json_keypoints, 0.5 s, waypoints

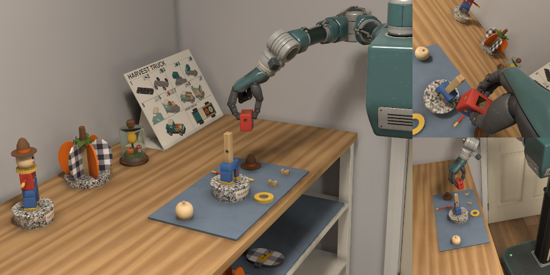R 485 -127 240, 0 1 -100, 97 24 0, 29, tips 15 25 124, 24 69 125, 7 69 125, -10 42 56, -22 41 51. Base. Camera -116 1485 816, 39 -85 -35, -92 -40 -5
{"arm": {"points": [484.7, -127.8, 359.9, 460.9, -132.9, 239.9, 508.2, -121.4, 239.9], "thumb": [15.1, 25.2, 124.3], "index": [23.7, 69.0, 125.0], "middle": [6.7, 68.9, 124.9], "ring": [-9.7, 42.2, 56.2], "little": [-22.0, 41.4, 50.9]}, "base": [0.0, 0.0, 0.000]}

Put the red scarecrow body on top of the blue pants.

{"arm": {"points": [514.1, -77.8, 386.2, 497.7, -76.1, 266.1, 531.3, -79.3, 266.3], "thumb": [16.4, 44.6, 118.0], "index": [22.4, 59.3, 122.1], "middle": [6.1, 57.9, 121.0], "ring": [-9.8, 42.3, 56.0], "little": [-21.7, 41.4, 50.9]}}
